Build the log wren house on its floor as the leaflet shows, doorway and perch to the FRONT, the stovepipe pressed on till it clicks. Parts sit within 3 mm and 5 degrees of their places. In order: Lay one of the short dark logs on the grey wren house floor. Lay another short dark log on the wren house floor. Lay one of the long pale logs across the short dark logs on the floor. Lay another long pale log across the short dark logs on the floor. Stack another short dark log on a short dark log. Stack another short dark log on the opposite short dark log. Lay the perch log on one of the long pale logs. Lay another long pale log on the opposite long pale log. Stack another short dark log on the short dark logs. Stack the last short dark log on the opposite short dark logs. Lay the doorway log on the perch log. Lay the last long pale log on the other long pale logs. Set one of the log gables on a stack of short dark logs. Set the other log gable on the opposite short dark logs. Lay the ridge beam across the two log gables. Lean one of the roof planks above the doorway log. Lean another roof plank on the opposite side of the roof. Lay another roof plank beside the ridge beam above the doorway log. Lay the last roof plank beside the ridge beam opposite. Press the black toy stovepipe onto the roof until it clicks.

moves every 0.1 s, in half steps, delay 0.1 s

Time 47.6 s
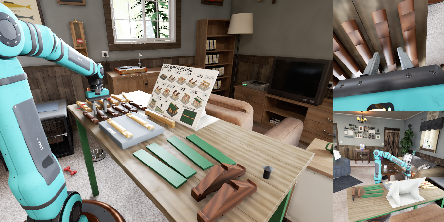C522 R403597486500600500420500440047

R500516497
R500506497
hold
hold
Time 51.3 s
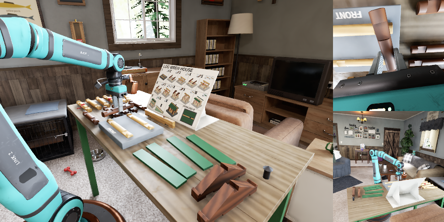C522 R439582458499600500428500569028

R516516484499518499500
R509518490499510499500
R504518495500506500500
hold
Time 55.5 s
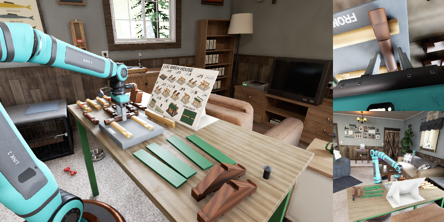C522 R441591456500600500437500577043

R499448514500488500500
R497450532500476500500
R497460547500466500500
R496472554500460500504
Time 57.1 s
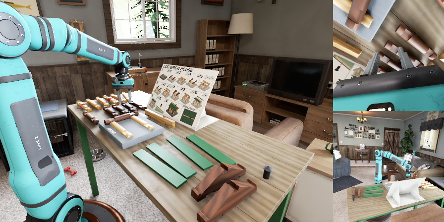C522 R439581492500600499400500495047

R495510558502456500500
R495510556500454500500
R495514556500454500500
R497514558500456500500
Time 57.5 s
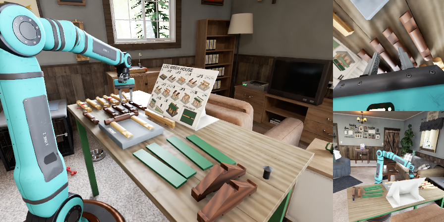C522 R438583503501600500406500467047

R497518552502460501500
R498520546502466501500
R499524531502474501500
R499526521500482500500
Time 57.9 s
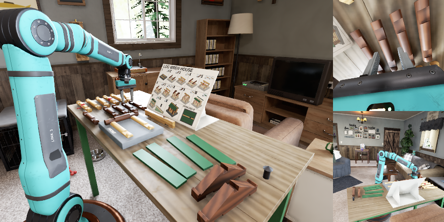C522 R438587513500600500417500445047

R499520509
R499510502
hold
R500500497
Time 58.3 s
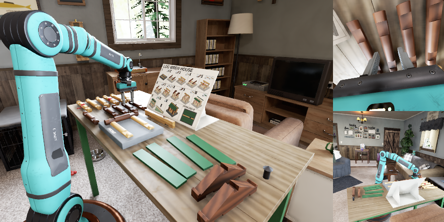C522 R438591515500600500420500440047

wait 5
R500496497
hold
hold
R501514498
R501530498
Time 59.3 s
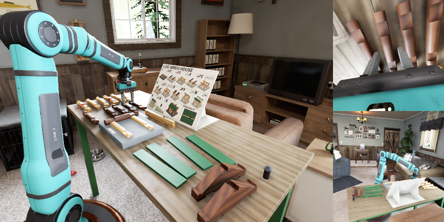C522 R438591515500600500420500440047

R501542498
R501538498
R500524497
R500512497
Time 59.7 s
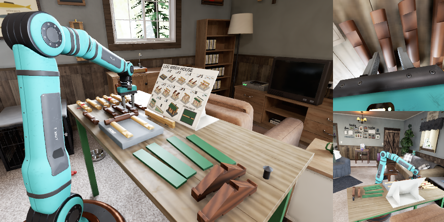C522 R438598515500600500420500440047

hold
hold
R500496497502500501479
hold
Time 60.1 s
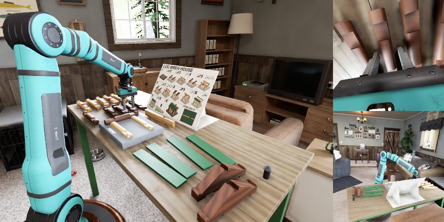C522 R438599515500600500420500440047

hold
R501498498500500500500
hold
R501498498500500500497
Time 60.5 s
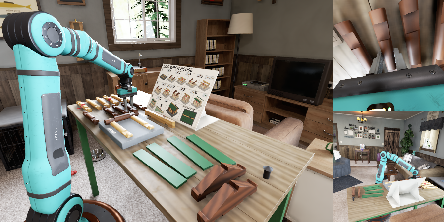C522 R438599515500600500420500440028

hold
hold
R500480497
R500460493500502500500
R506434475500512500500
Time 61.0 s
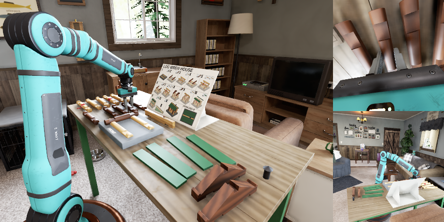C522 R438598515500600500420500440028

R513424452500522500500
R520428431500532500500
R525440418500540500500
R526456411500544500500
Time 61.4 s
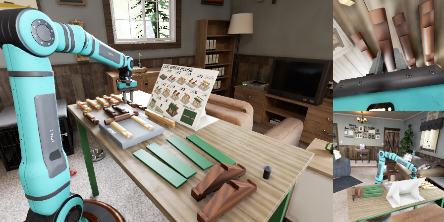C522 R441586506500600500412500453028

R527466409500544500500
R527474407500544500500
R528478408498544499500
R527482408498544500500
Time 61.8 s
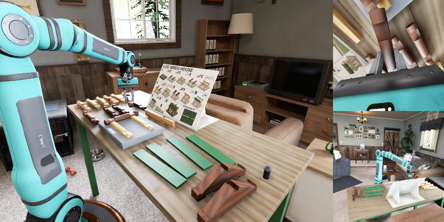C522 R446580490499600501402499479028

R527484407498544498500
R526488408500544498500
R525490409500544498500
R527492409500544500500
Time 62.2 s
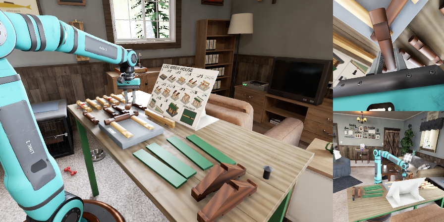C522 R450578476500600500400500504028

R527494409498544500500
R528496408500544500500
R527500409500544498500
R527502409499544498500
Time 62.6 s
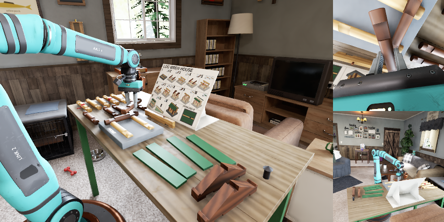C522 R456577457499600501406499535028

R526506410497544499500
R526508409498544501500
R526512410499544498500
R526516417499540498500
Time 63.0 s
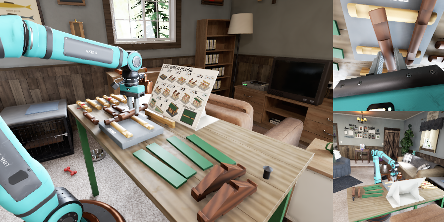C522 R461578441499600500420499559028

R521520427499536498500
R517524444499528499500
R511524460499518499500
R506524478499510499500
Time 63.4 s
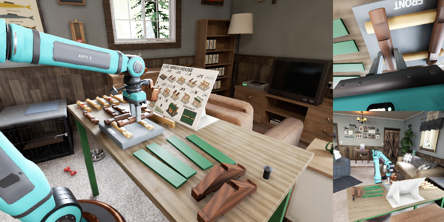C522 R465582429500600501434499575028

R501518490
R500510497
R498504499
hold
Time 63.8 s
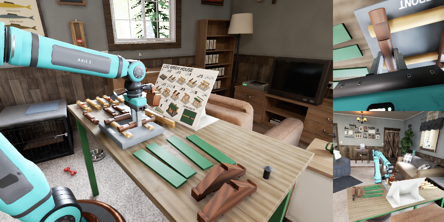C522 R465586427500600500437500577028

hold
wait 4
R497498500
hold
hold
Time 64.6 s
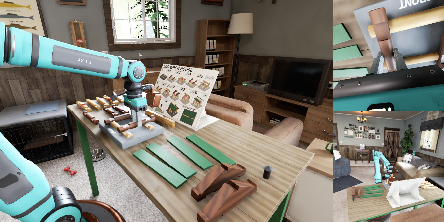C522 R465586427500600500436500577028

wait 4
R498500499
R498502499
R500506500
R500508500
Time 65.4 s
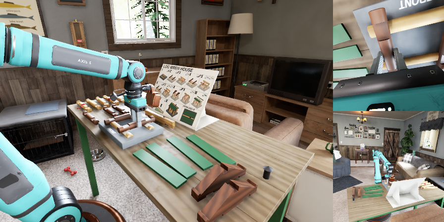C522 R465587427500600500436500577028

R498512499
R498512499
R498512499
R498510499
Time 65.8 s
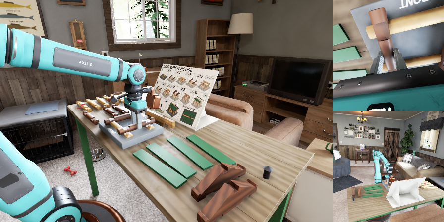C522 R465589427500600500436500577028

R498510499
R498510499
R498510499
hold
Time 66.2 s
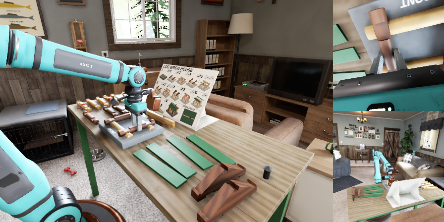C522 R465591427500600500436500577028

R498498499
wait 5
R498498499500500500515
hold
hold
hold
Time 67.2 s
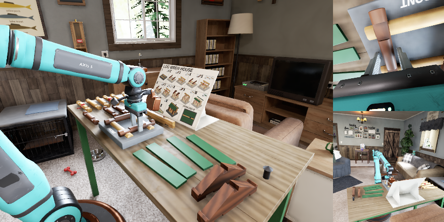C522 R465591427500600500436500577043

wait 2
R498480499
R497460503500498500500
R481446526500490500500
R463446555500480500500
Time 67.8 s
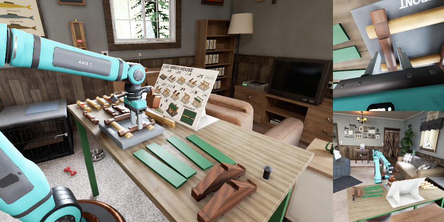C522 R465587427500600500436500577043

R443458582500468500500
R432470598500462500504
R425482607501458501500
R422488612501458502500
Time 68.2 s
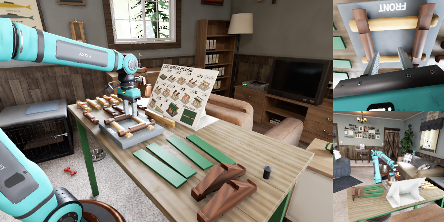C522 R453580445501600499420501560047

R421492612501458502500
R422494611501458502500
R422496610501458502500
R423498612501458502500
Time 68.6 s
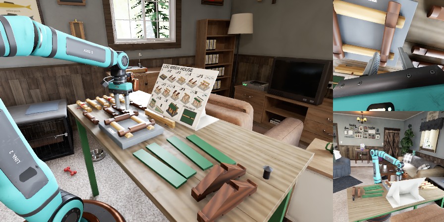C522 R439579465501600499407501537047

R422502613501458502500
R423504611501458502500
R423504610502458501500
R423504612502458502500
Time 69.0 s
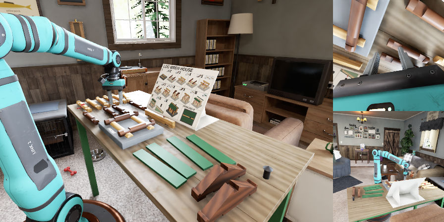C522 R426579485501600499401501512047

R422506612502458502500
R423508612502458502500
R424508611502458502500
R424508610502458502500
